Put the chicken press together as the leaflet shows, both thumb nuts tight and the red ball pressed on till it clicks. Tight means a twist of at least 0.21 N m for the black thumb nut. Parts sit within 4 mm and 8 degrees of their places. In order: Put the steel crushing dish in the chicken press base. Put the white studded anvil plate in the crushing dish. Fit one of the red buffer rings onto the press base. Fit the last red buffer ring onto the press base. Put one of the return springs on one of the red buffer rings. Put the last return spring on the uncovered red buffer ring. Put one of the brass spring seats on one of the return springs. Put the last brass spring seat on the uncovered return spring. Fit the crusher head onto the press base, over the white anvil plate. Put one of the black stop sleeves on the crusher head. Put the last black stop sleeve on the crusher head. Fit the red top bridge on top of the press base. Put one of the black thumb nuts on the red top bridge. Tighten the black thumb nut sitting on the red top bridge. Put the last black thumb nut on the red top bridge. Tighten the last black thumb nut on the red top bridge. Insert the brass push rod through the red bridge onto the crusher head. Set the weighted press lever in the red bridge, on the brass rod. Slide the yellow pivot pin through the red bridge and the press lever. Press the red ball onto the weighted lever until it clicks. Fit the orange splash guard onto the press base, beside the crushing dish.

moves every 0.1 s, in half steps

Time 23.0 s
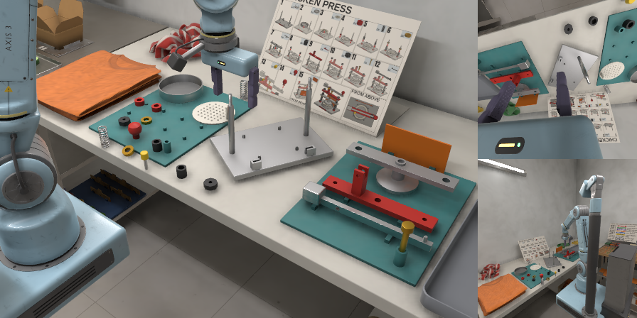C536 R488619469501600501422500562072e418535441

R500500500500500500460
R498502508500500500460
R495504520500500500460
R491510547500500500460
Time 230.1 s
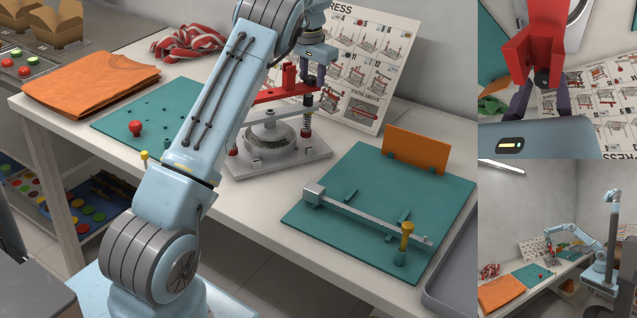C536 R535641525501600501435500576041e509576449

R488502488497390501500e518492480
R490500484499392502500e522492477
R495500482500390500500e523490475
R497498483500396500500
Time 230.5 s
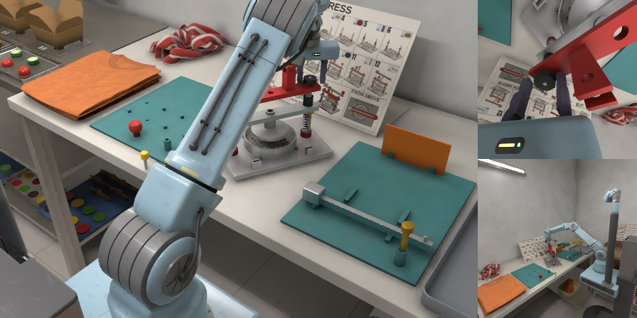C536 R533641521501600501400501492041e513574444

R500498485500408500500
R502500490500430500500
R506500496500466500500
R508500502500490500460
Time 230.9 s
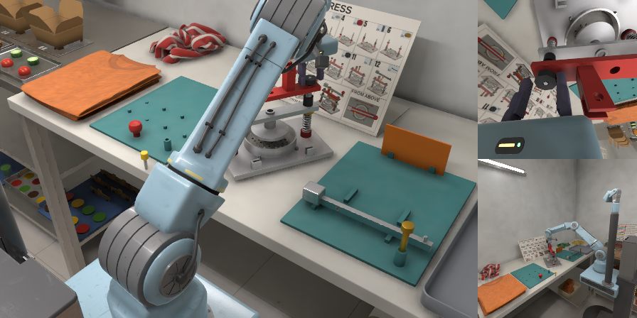C536 R534641520501600501412501453041e516573441

R505502503
hold
hold
hold
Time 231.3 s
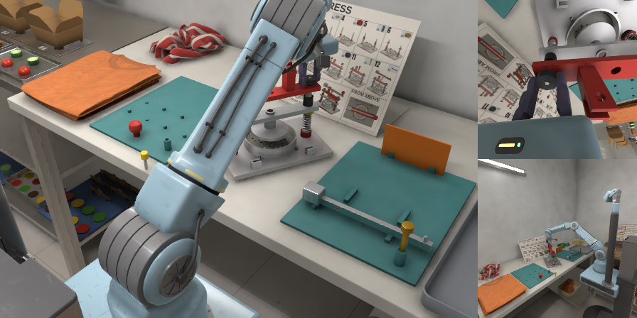C536 R534641520500600501412501452029e516573441

hold
R501500503500514500500
R501500507500546500500
R501500512500576500500
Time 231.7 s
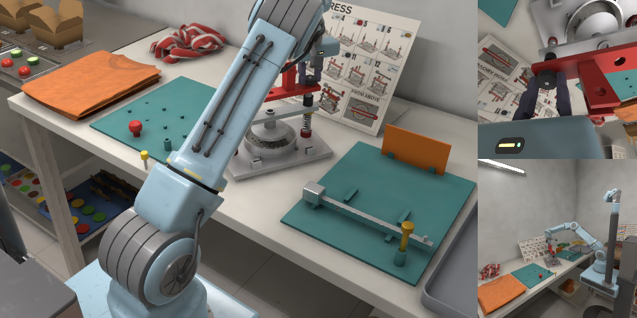C536 R534641520500600501404501474029e515574442

R503500512501596498500
R507500514501604498500
R509500513501610498500e488510516
R512500512501612498500
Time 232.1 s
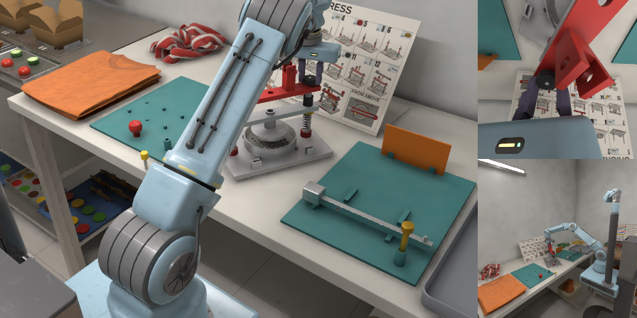C536 R535641523500600501413500550029e511575446

R515500509501610498500
R516500508501610498500
R518500504501610498500
R519500502501610498500
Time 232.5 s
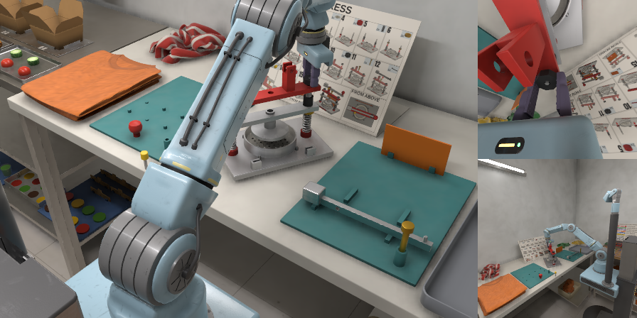C536 R537641525500600500477499597029e508576449

R519500498501612498500
R520500496501612498500
R518500491501610498500
R516500490501608498500e491492500
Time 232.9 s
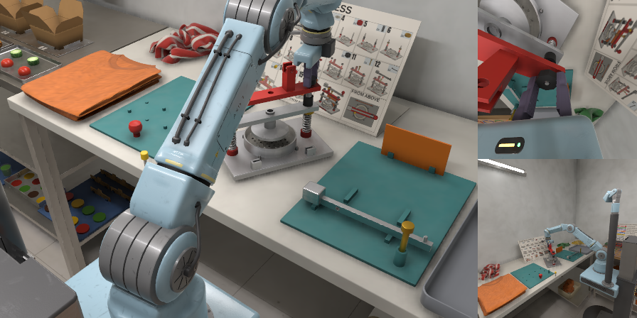C536 R540641524500600501548500588029e505576451

R513500486501602498500e492490498
R510500487501590498500e487490499
R508500488501572498500e487492499
R507500490501554498500
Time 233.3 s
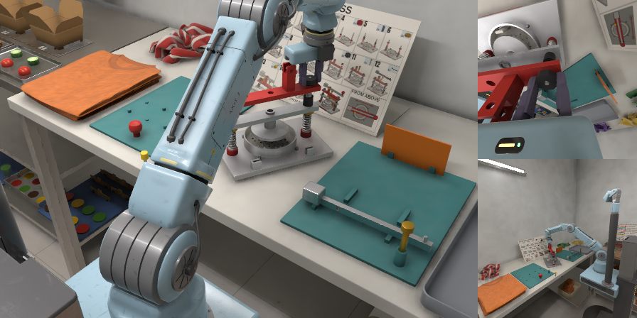C536 R541641522500600501593500536029e503575451

R505500489501554498500
R505500489501560498500
R503500488499558497500
R502500490498552499500
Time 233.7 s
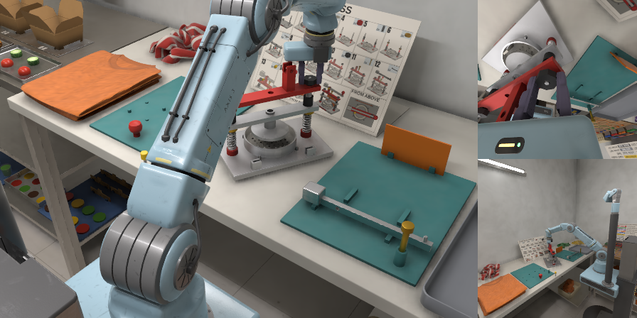C536 R541641521501600501600499501029e500574452

R503500493500536500500
R502500496501518498500
R503500499
hold
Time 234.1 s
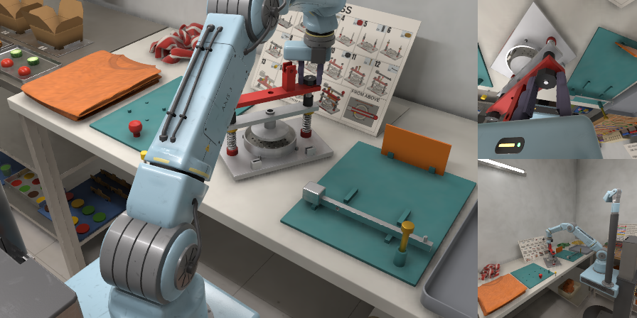C536 R541641520501600501599500486030e499573452

R504500500500504500515
R504500500500504500510
hold
hold
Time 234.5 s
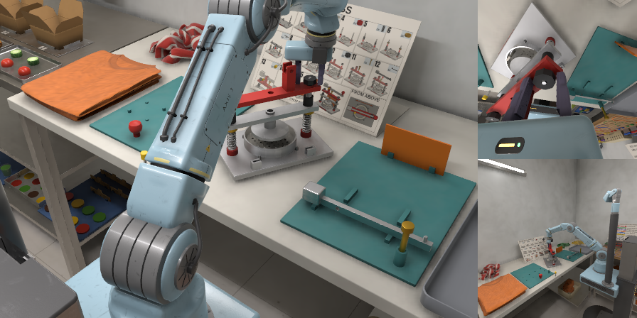C536 R542641520500600501599500485040e499573452

hold
hold
R502490501
R503476499
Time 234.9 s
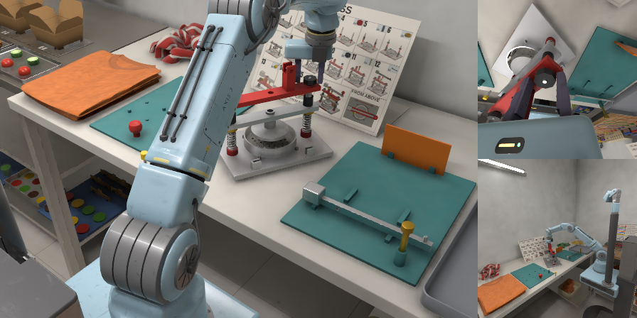C536 R542639520501600501599500484040e499573452

R503450499
R503428499
R503426488500494500500
R507440475500488500494
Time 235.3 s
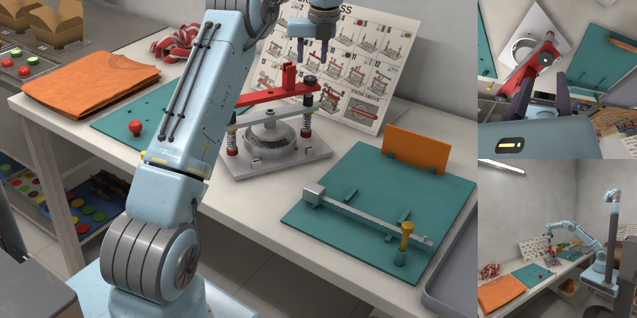C536 R543625518501600501599499488040e499570449

R514462451500478500500
R520482430498468499500
R527504409500460500500
R528526398499454502500e514448427
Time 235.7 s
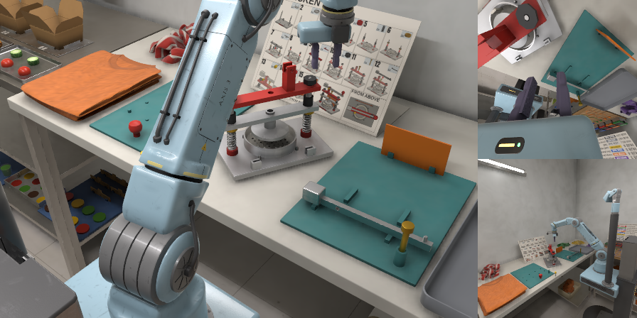C536 R548623501501600502599499514034e499560438

R531538391499452502500e518456424
R531538386500450500500
R531538386500450500500
R531538386499450502500
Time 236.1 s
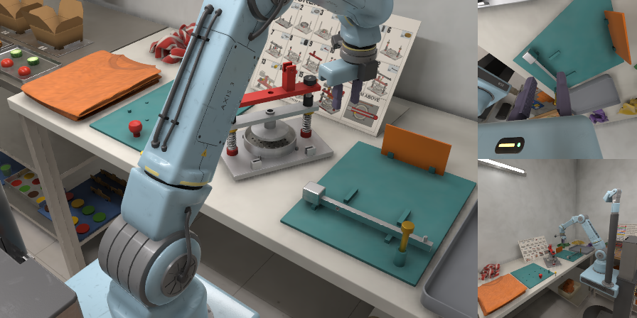C536 R555632476501600502586498550034e502551422

R533540387499448502500
R532540385500448500500
R531538386500448500500
R532538385500448500500
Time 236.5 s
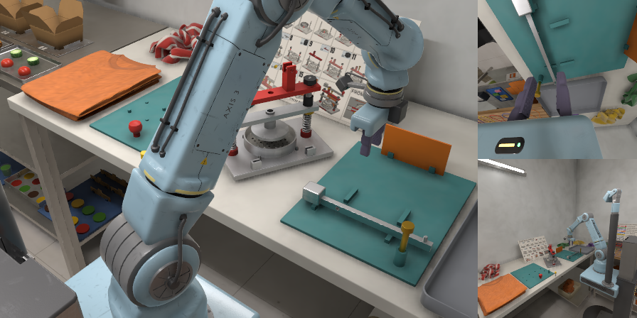C536 R561640454500600502564498577034e506547409

R531540386499448502500
R531540386499450502500
R530536397500454500500
R525532408500458500500
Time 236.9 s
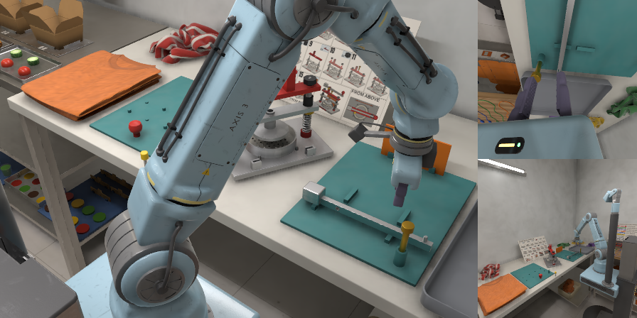C536 R569650427499600502527498596034e512547398

R517522435500470500500
R512512461498482499500
R505506485
R500502496500498500500
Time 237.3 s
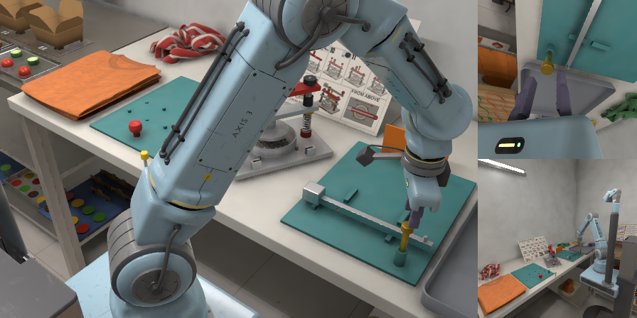C536 R571652420499600501515499599034e515548393

R500500500
hold
hold
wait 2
R498512499499500502500
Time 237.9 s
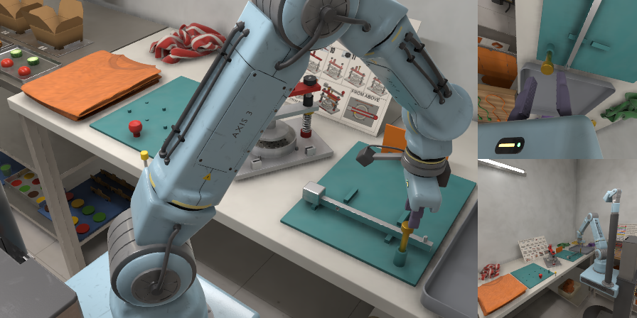C536 R571652420499600502515498599034e515548393

R498524499500500504500e520510496
R498530499
R499532497
R497526496
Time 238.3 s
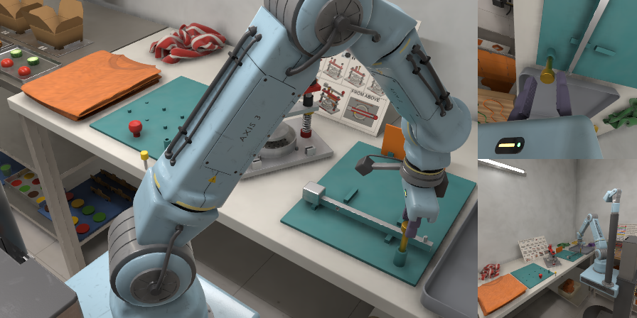C536 R571658419497600502515499599034e519550393

R499516493
R499506493
hold
hold
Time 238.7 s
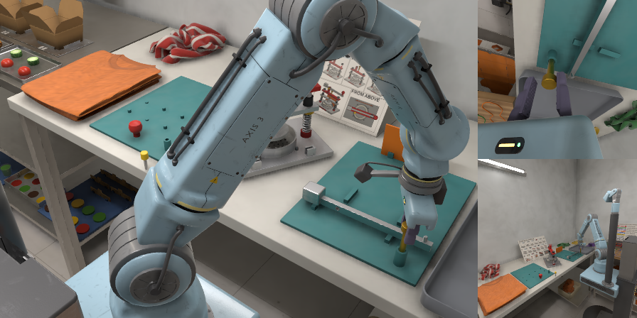C536 R571660418497600502515499599034e520551393

R500500500500500500466
hold
hold
hold
